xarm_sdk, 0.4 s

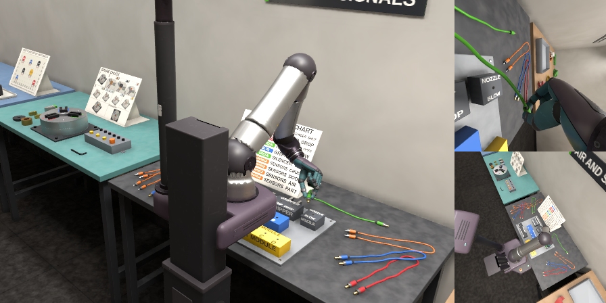R 422 -41 953, -56 -34 -75, 51 -86 1, 2, tips 15 34 124, 16 57 126, 7 45 63, -10 43 56, -22 42 51. Base. Camera -819 -749 1726, 68 61 -40, 67 -74 2
arm.set_servo_cartesian([421.7, -40.7, 953.1, 179.6, 41.2, 30.5])
arm.set_gripper_position(16)
arm.move_thumb(14.8, 34.2, 124.2)
arm.move_index(16.4, 57.2, 125.9)
arm.move_middle(6.7, 44.8, 62.9)
arm.move_ring(-9.9, 43.1, 56.2)
arm.move_little(-21.9, 41.6, 51.4)
base.move(0.0, 0.0, 0.0)

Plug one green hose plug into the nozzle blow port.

arm.set_servo_cartesian([427.4, -40.9, 952.2, 180.0, 21.5, 29.4])
arm.set_gripper_position(0)
arm.move_thumb(17.9, 49.3, 119.1)
arm.move_index(18.5, 41.2, 119.9)
arm.move_middle(6.7, 44.8, 62.3)
arm.move_ring(-10.2, 42.6, 55.8)
arm.move_little(-21.7, 41.6, 50.9)
base.move(-0.1, 0.1, 0.0)
